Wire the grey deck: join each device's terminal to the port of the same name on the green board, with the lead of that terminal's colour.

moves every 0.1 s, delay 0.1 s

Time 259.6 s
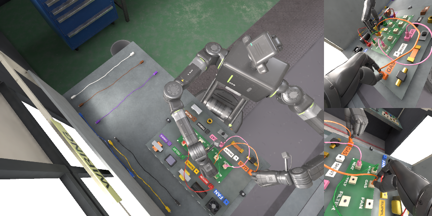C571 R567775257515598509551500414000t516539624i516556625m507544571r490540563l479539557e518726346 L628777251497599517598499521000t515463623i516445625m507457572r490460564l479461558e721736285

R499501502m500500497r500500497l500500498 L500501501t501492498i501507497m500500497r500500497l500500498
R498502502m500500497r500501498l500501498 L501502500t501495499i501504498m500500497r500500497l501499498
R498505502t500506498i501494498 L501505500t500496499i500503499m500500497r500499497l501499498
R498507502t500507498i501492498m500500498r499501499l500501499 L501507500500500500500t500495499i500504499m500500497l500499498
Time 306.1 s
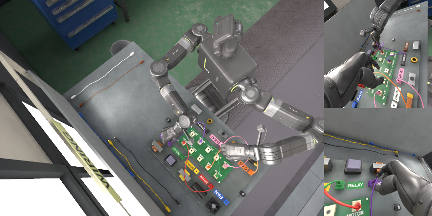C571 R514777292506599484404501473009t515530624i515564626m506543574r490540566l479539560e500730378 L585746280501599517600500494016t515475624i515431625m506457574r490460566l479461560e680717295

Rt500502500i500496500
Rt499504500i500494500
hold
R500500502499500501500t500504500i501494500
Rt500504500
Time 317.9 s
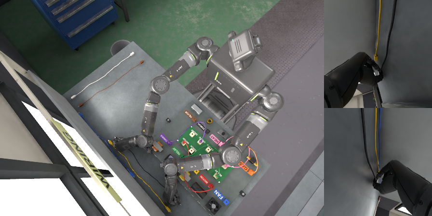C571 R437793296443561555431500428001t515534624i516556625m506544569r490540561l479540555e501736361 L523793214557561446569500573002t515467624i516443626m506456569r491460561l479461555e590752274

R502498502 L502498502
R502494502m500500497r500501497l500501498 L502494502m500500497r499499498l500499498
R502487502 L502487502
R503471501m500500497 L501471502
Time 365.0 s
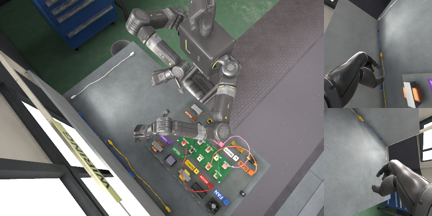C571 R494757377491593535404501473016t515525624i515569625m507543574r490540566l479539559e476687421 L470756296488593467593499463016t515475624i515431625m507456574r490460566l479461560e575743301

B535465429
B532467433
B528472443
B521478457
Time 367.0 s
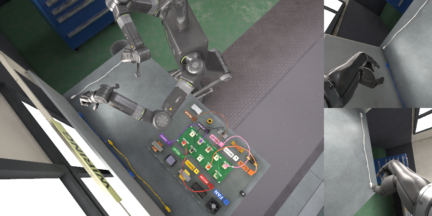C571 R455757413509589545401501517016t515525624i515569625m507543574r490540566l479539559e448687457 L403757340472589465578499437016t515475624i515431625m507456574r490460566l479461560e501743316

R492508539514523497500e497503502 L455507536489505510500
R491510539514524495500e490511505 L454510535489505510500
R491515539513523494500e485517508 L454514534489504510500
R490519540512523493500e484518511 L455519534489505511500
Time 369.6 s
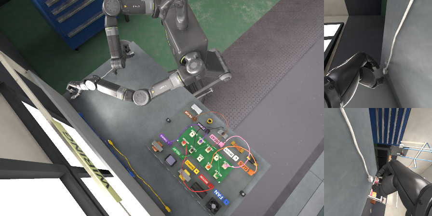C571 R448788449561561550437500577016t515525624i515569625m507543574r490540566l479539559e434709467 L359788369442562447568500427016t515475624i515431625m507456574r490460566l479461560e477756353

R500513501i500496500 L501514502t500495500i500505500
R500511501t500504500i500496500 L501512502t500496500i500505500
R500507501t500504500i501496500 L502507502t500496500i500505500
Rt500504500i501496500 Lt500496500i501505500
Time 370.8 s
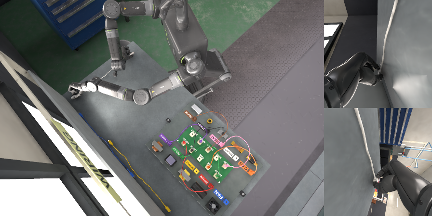C571 R448793449561562549437500578000t515536624i516559625m507543572r490540564l479539558e434712466 L359794369442562447568500427001t515464624i516441625m507456572r490460564l479461557e477758354

Rm500500497r500500497l501500497 Lm500500497
Rm500500497r500500497 Lt501493498m500500497r500500497
Lm500500497r500499497l500500498
R501497501m500500497r500500497l500500498 L501496501
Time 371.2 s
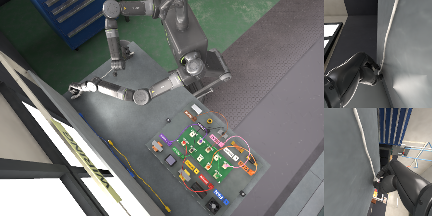C571 R448793449561562549437500578000t515536624i516559625m507544569r490540561l480539555e434712467 L359793369442562447568500427001t515465624i516441625m507456569r490460561l479460554e477758354

R501493501 L502491501m500500497r500499498l500499498
R500481500 L503479502
R499465500t502516495m500500497r499501498l500501499e505479503 L504464503
R498451497499499500500e509468505 L506450504500500499500m500500498r500499499l500499499e497488497
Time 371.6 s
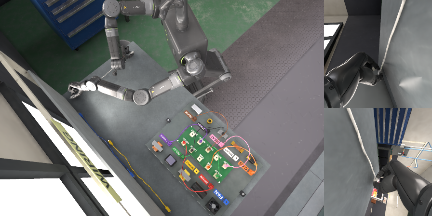C571 R448790449561562549437500578000t515536624i516559625m507544566r491540558l479539553e434710467 L359790369442562447568500427001t515465624i516441625m507456565r490459558l479459552e477757353

R497443495499498501500e514461502 L509442504e496472489
R496441491497496503500i503484494m500501499r500502499l500501499e521455498 L514441501503499497500e498465484
R497443487495493506500e526454495 L520441494505497495500t501492497i501508497r500499499
R500446484493489508500e528457496 L527446489508497491500t501493498i501507498
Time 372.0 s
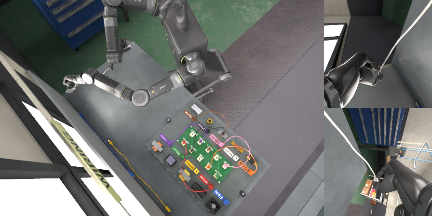C571 R446768446559564549435501576000t515536624i516559625m507544563r490541557l479540552e440693470 L362768370443563447568500427001t515465624i516441625m507456564r490458557l478458551e476746348

R502451481490485510500e526464501 L533450483510496489500t501492498i501508498
R503459480487483511500e523470505 L536457478513495488500t501490497i501509497m500499499
R503467480485481511500 L538466475514494487500t502489496i502511496
R502475479483481510500 L540475473515494486500t502487496i503513495
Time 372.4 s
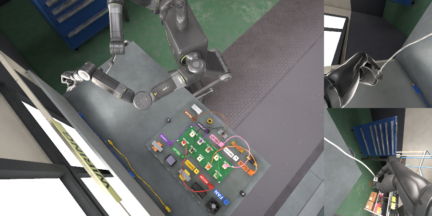C571 R445749438539578549422500562000t515536624i516559625m507545563r490542556l478541551e451676471 L375748363456577454572500431001t515465624i516441626m507455563r490457556l478458551e479736339

R500483476482481509500 L542483475515494486500t502486495i503514495
R498490475482481508500 L544490477516494487500t502484494i503516494
R498495475481480507500 L545494477516495487500
R498497477481481506500 L543498478515495488500i501516494
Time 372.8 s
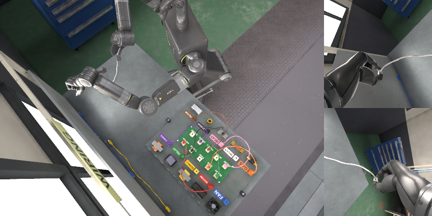C571 R444741428516592536408501538000t515537624i516559625m507545563r490542556l478541551e456670476 L393741353475592469577500437001t515464624i517442625m507455563r490457556l478458551e486732330

R498498478482483504500 L540500480514495489500t502485495
R498499483486487503500 L531500485512495491500
R498500491491492501500 L519500490508497494500
R499500497495496501500 L509500496t502487496i502514495
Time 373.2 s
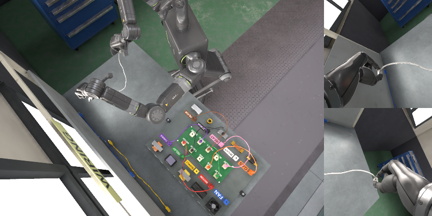C571 R442741418503599516401500515000t515537624i516559625m507545563r490542556l478541551e455671483 L409740345490599487581500442001t515464624i516442625m507455563r490457556l478458551e494735321

L504500500501499498500t502492498i501508497r499499499l500500499
R501499501 Lt502494498i501507498
hold
Li501507498m500500501r500500501l500500501
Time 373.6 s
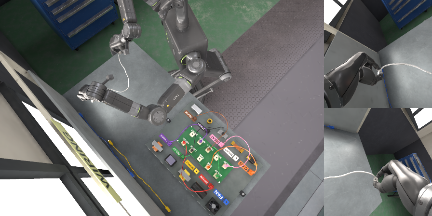C571 R442741416501599512401500511000t515537624i516559625m507545563r490542556l478541551e454671484 L411741344494599490582499443002t515465624i516441625m507455563r490457556l478458551e495735320

Lt501493498
hold
L499500502
hold
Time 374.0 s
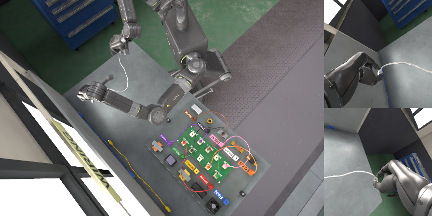C571 R442741416501599512401500511000t515537624i516559625m507545563r490542556l478541551e454671484 L411741344494599490582499443002t516465624i516441625m507455563r490457557l478458551e495735320

hold
hold
B499502503
Rt503516494r500501499l500501500 B496508512
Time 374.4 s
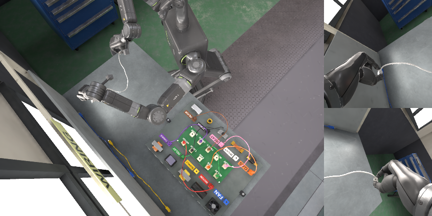C571 R442741416501599512401500511000t515537624i516559625m507545563r490542556l478541551e454671484 L411741344494599490582499443002t516465624i516441625m507455563r490457557l478458552e495735321

B491516525
B485524539
B480532552
B476538563
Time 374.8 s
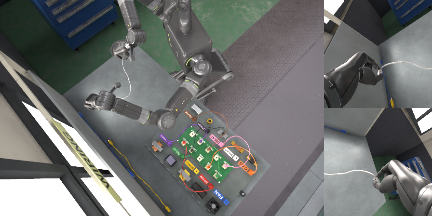C571 R450741403501599512400500503000t516537624i516559625m507545563r490543556l478542551e457671474 L425741328495599489587499450002t516465624i516441625m507455563r490457557l478458552e508735313

B473543571
B471545576
Lt500493498l501500500 B469547578
B468547581
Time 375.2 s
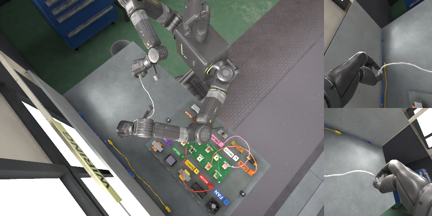C571 R476741372498599512401500483000t516537624i516559625m507545563r490543556l478542551e468671445 L467741294497599488595499469002t516465624i516441625m507455563r490457557l478458552e549735297

L507497501500500501500 B469546577
B471544573
L500500502 B475540565
B479534556
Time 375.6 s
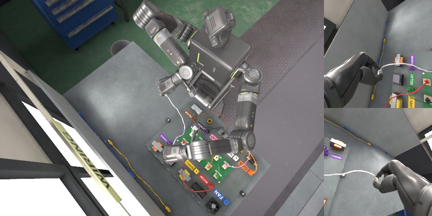C571 R512741347495599511408500462000t516537624i516559625m507545563r490543556l478542551e488670415 L520740269499599488600500490002t515465624i516441625m507455563r490457557l478458551e600735289

B484527544
B489519532
B494511518
hold
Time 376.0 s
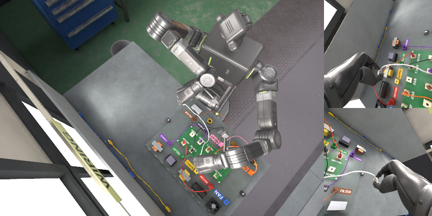C571 R533741337494599510413500451000t516537624i516559625m507545563r490543556l478542551e502671400 L550741260500599488600500502002t515465624i516441625m507455563r490457557l478458551e631735290

hold
hold
hold
hold
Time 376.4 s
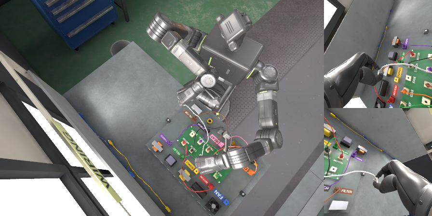C571 R532741336494599510413500451000t516537624i516559625m507545563r490543556l478542551e504671399 L550741259501599488600499502002t515465624i516441625m507455563r490457557l478458551e633735290

hold
hold
hold
hold
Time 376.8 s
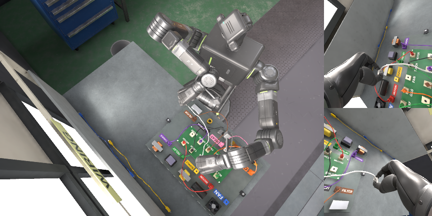C571 R533741336494599510413500451000t516537624i516559625m507545563r490543556l478542551e504670398 L551741259501599488600500502002t515465624i516441625m507455563r490457557l478458551e633735290

hold
hold
R501500500498498499500 L505499503501500500500
R502500497496496498500 L511499503504499500500
